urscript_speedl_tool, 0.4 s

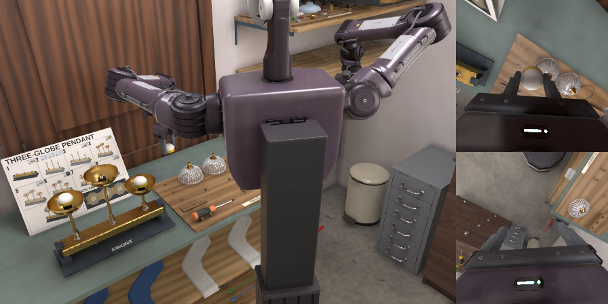R 434 569 1323, 4 100 -6, -93 6 37, 110. L -280 747 1372, 0 100 1, 46 0 89, 46. Base. Camera 933, -2 49 87, 100 4 0

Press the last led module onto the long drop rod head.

speedl(in_tool([-0.001, 0.000, 0.001, 0.00, 0.00, 0.00]), a=5) # right
rq_move(0) # right
speedl(in_tool([-0.053, 0.059, -0.216, -0.01, -0.01, 0.18]), a=5) # left
rq_move(170) # left
set_base([0.000, 0.000, 0.000])
